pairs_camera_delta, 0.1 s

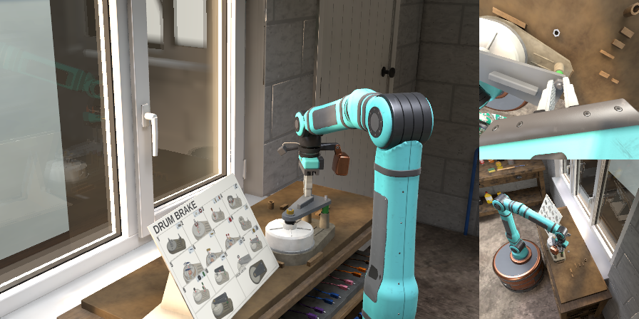R 216 102 1942, 0 95 30, -6 -30 95, 17. Base. Camera 1564, 1 -95 -31

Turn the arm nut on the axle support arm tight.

position x=+0 y=+0 z=+0 rotation rx=-0.1 ry=-2.4 rz=-0.8 grip=-16 | base forward=+0 left=+0 turn_left=+0.0
